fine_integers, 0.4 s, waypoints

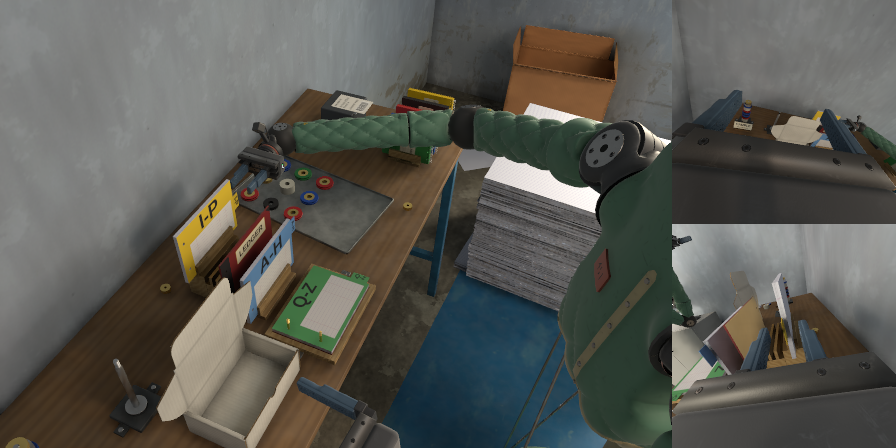R 851 -488 170, 36 93 0, 93 -36 -1, 40. L 629 321 507, 88 -48 -7, -47 -88 12, 110. Base. Camera 543 626 1116, 5 -72 -69, -100 -6 -1
85077,-48826,17025,-14796,-10113,-14672,4006,62949,32113,50698,20036,-3822,18052,11000,0,0,0

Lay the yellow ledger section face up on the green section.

87739,-42086,17012,-14788,-10115,-14662,4006,62996,32174,50664,20033,-3811,18045,11000,-1,-2,-2
